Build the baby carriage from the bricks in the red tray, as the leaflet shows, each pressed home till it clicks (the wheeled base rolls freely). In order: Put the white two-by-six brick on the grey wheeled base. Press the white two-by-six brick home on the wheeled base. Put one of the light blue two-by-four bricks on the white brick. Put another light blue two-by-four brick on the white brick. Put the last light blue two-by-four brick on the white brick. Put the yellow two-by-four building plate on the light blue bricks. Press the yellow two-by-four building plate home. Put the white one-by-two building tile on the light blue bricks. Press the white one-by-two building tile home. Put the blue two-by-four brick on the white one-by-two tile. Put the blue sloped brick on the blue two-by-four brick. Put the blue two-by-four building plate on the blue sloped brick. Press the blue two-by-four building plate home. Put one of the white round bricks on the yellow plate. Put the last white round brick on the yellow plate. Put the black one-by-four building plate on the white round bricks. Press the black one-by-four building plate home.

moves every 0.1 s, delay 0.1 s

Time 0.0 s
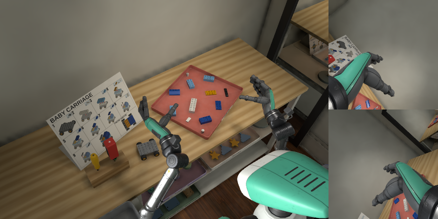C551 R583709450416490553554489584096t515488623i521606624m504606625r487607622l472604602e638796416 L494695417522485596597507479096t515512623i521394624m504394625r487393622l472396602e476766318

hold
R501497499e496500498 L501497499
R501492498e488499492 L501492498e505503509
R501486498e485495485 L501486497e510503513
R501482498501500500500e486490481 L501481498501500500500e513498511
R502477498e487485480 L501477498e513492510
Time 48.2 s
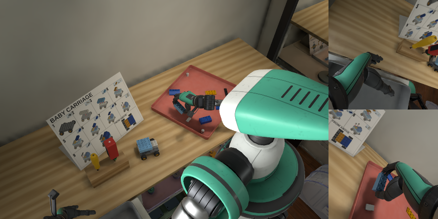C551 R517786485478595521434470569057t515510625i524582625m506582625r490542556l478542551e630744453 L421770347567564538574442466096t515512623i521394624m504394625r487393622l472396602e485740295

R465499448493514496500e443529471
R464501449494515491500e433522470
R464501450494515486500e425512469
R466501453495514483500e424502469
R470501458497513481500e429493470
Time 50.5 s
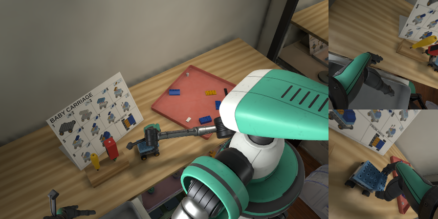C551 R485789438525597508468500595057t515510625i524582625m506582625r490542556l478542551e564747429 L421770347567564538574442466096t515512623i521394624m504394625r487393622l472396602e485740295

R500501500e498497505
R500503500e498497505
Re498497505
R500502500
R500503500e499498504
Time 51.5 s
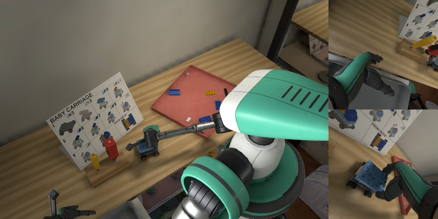C551 R484791438524597508468500595057t514510624i523582625m506582625r490542556l478542551e563744434 L421770347567564538574442466096t515512623i521394624m504394625r487393622l472396602e485740295

hold
hold
hold
R502506500t502524497i499488499m500488498
R502504500t501500500i500500501m500500501e500498504
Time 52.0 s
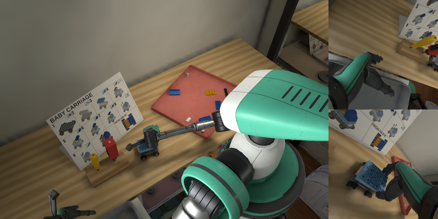C551 R484791438524597508468500595057t513510624i523582625m506582625r490542556l478542551e562743435 L421770347567564538574442466096t515512623i521394624m504394625r487393622l472396602e485740295

R501502500t500499500i500501500m500501500e499496506
R501500500t500499500i500501500m500501500e499496506
R501499500t500499500i500502500m500501500e499496505
R501498500t500498500i500502500m500502500e498495505
R500496500t501492500i500509500m500508500r500500503l500499503e498494505
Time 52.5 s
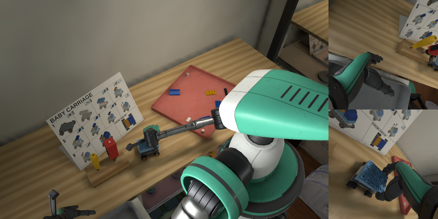C551 R484791438525597508468500595063t513507624i523584626m506585625r490542556l478542551e562741438 L421771347567564538574442466096t515512623i521394624m504394625r487393622l472396602e485740295

R500494500t501494500i500507500m500509500r500499504e497494506
R500490500t501497500i500504500m500506500r500497504l501498506e497492508
R500486500t501501500i500499500m501500500r500499505e496490509
R500483499m500497500l500500503e496490508
R501483499r500500504l500500502
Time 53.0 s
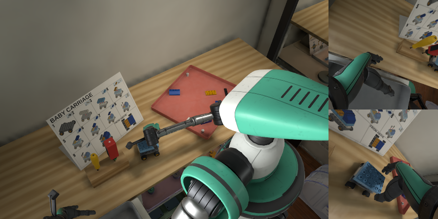C551 R484787438524597508468500595076t514502624i523591626m506593625r490540561l479539556e560737441 L421770347567564538574442466096t515512623i521394624m504394625r487393622l472396602e485740295

R501488500r500500502l500500502
Rt500501500r500500502
Rr500500502
hold
hold
Rt500499500i499502500m500495499
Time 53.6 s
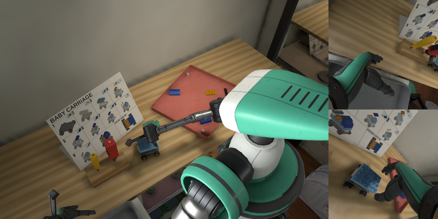C551 R484782438525597508468501595073t515503624i523590626m506590625r490540566l478540559e560736443 L421770347567564538574442466096t515512623i521394624m504394625r487393622l472396602e485740295

Rt500494500i497507500m499477491
Rt500488500i494512499m499458469
Rt500487499i493512498m500461455
Rt501491499i495508498
hold
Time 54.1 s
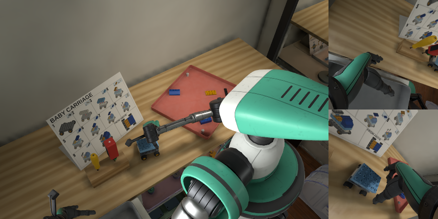C551 R484782438525597508468501595070t515490624i517604624m505546588r490540566l478540559e560736443 L421770347567564538574442466096t515512623i521394624m504394625r487393622l472396602e485740295

Rm501498493
Rt500499500m500500495
R501499503t500502501i500498501m500500496
R504496514500500504500t500508501i500492501
R509493527500500510500t500512501i500489501
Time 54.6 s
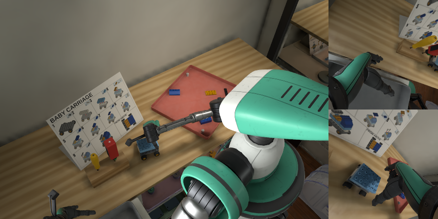C551 R484782439524597508468500595070t516489623i515604624m506544575r490540566l478540559e560736443 L421771347567564538574442466096t515512623i521394624m504394625r487393622l472396602e485740295

R517494538501500519500t500512501i500488501
R526496545502500525500t500510497i500487492
R534498549504500525500t500510491i500487486e572504537
R537499550505501522500t500512483i501488483e572496531
R538500550505502516500t500510485i500495491e565491523
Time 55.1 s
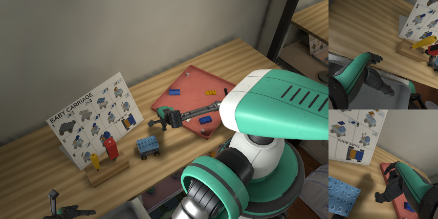C551 R496780461487598512471484594040t516508620i516582615m506544574r490540566l478540559e586739460 L421770347567564538574442466096t515512623i521394624m504394625r487393622l472396602e485740295

R539501549505503509500t499505491i500496495e557488516
R540502548504503503500t499501499i499500500e548485512
R541502547503504500500t500505500i501494497m500500499r500500499e542482510
R542503546503504498500t500502499i500499500m501500500r500500499e538480508
R542503546503504498500t501506498i501495498m500500499e536479505
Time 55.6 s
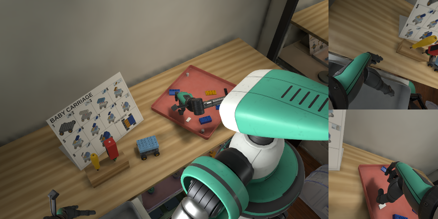C551 R517781487477595521479475594028t515517608i516575607m506544574r490540566l478540559e615732468 L421771347567564538574442466096t515512623i521394624m504394625r487393622l472396602e485740295

R543504545502504497500t501512496i501490497m500500497r500500497l501500498e533479503
R544506543502505497500t501501499i500500499m499500500r500500501l500499500e530479501
R544507543500505495500t500496500i499504501m500500501r500500501e526479501
R544509543497504493500
R544512542493504492500
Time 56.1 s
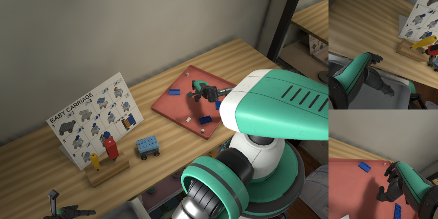C551 R541784511486596524484474595024t516520606i517574607m506544574r490540566l478539559e633720470 L421771347567564538574442466096t515512623i521394624m504394625r487393622l472396602e485740295

R544514541490505492500
R541518538488504493500
R536522532487503494500
R527526523489502496500
R518527515493501498500
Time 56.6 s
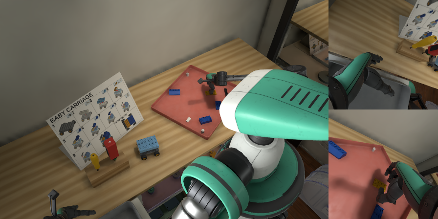C551 R563794530499600504489496599027t516518607i516575607m506544574r490540566l478539559e639714470 L421770347567564538574442466096t515512623i521394624m504394625r487393622l472396602e485740295

R510524508
R505519503
R502511500
hold
hold
